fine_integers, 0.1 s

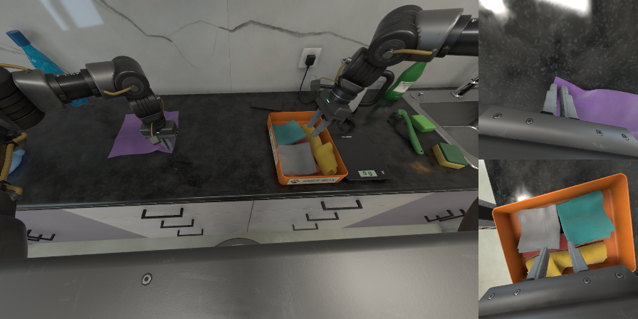R 509 -285 116, -5 27 -96, 100 1 -5, 37. L 540 258 14, 0 1 -100, 0 100 1, 8. Base. Head -3 56. Camera 120 -4 522, 56 -3 -83, -5 -100 0
50926,-28517,11630,-20502,-20517,-2255,3709,54044,25813,1359,47,31399,112,812,0,0,0,-536,9789

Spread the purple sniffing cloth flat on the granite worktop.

50994,-28522,11584,-20499,-20511,-2246,3709,53957,25709,1043,58,31441,80,918,5,0,-1,-539,9789
